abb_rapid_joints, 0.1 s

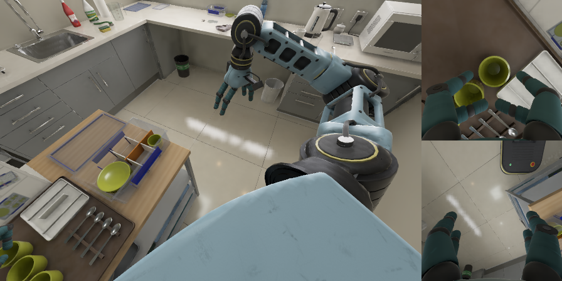R joints 62 75 -45 118 -88 109 130, 399 -331 231, 0 0 -100, 0 100 0, 112, tips 19 -66 131, 19 66 131, -19 66 131, -19 -66 131. L joints 57 92 -72 115 -108 78 11, 386 462 83, 6 20 -98, 96 -27 0, 70, tips 19 48 131, 19 -38 131, -19 -13 105, -19 13 106. Torso joints 710. Base. Camera 111 -39 577, 46 -31 -83, -55 -83 0
T_ROB_R: MoveAbsJ [61.8,74.8,-44.9,117.7,-88.1,108.9,130.4], vmax, fine, tool0;
T_ROB_R: g_MoveTo 111.7;
T_ROB_R: Set_thumb [18.6,-65.9,131.2];
T_ROB_R: Set_index [18.6,65.7,131.2];
T_ROB_R: Set_middle [-18.6,65.7,131.2];
T_ROB_R: Set_ring [-18.6,-65.7,131.2];
T_ROB_L: MoveAbsJ [57.0,91.7,-71.9,114.6,-107.7,78.0,11.1], vmax, fine, tool0;
T_ROB_L: g_MoveTo 70.4;
T_ROB_L: Set_thumb [18.7,48.3,131.1];
T_ROB_L: Set_index [18.6,-38.3,130.9];
T_ROB_L: Set_middle [-18.6,-12.9,105.5];
T_ROB_L: Set_ring [-18.6,12.8,106.0];
Set_torso [709.5];
Set_base [0.0,0.0,0.0];

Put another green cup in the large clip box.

T_ROB_L: MoveAbsJ [54.9,90.2,-73.6,113.3,-109.9,74.7,12.3], vmax, fine, tool0;
T_ROB_L: g_MoveTo 70.9;
T_ROB_L: Set_thumb [18.7,48.5,131.1];
T_ROB_L: Set_index [18.6,-38.7,130.9];
T_ROB_L: Set_middle [-18.6,-12.7,106.0];
T_ROB_L: Set_ring [-18.6,12.8,106.6];
Set_base [0.0,0.1,0.0];
